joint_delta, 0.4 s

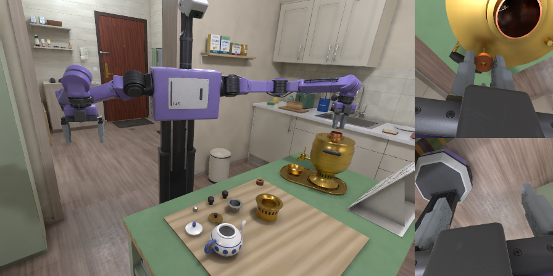R joints 142 115 55 132 -36 -148 83, 320 -430 284, 0 0 -100, 0 -100 0, 94. L joints 107 88 83 59 -52 -122 -14, 380 725 302, 0 0 -100, -45 -89 0, 25. Torso joints 839. Base. Camera 1149 -284 578, -88 34 -34, 34 94 6

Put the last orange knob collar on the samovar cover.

L477510474510487565467486
